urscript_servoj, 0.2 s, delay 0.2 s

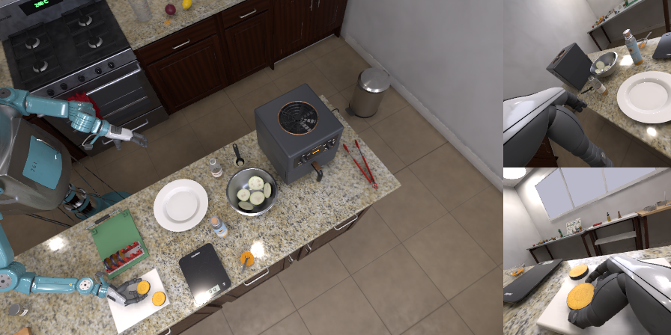R joints 3 56 -17 71 -33 -10 170, 513 -571 24, 81 33 -49, 38 -92 0, 37, tips 15 11 124, 15 82 126, 6 43 73. L joints 74 -6 -42 77 18 -106 45, 561 -15 299, 0 0 -100, -100 0 0, 96, tips 15 12 123, 21 -106 124, 4 -106 125. Torso joints 419. Base. Camera 1086 -737 1418, -2 43 -90, 99 -12 -8
servoj([0.0510, 0.9751, -0.2890, 1.2388, -0.5846, -0.1749, 2.9590]) # right
rq_move(157) # right
set_thumb([0.015, 0.011, 0.124]) # right
set_index([0.015, 0.082, 0.126]) # right
set_middle([0.006, 0.043, 0.073]) # right
servoj([1.2886, -0.1120, -0.7381, 1.3502, 0.3222, -1.8557, 0.7835]) # left
rq_move(0) # left
set_thumb([0.015, 0.012, 0.123]) # left
set_index([0.021, -0.106, 0.124]) # left
set_middle([0.004, -0.106, 0.125]) # left
set_torso([0.419])
set_base([0.000, 0.000, 0.0000])

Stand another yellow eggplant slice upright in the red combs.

servoj([0.0397, 0.9877, -0.2758, 1.2845, -0.4524, -0.2028, 2.8330]) # right
rq_move(169) # right
set_thumb([0.015, 0.014, 0.124]) # right
set_index([0.015, 0.078, 0.126]) # right
set_middle([0.006, 0.043, 0.071]) # right
servoj([1.2900, -0.1120, -0.7372, 1.3511, 0.3227, -1.8573, 0.7832]) # left
